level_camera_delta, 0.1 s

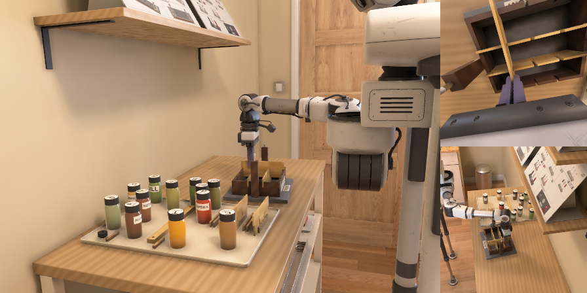R 104 328 1356, 0 100 0, -26 0 -97, 3. Base. Camera 422, -1 19 98, 100 4 0

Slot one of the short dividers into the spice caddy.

R499506499500500500497 B500500500
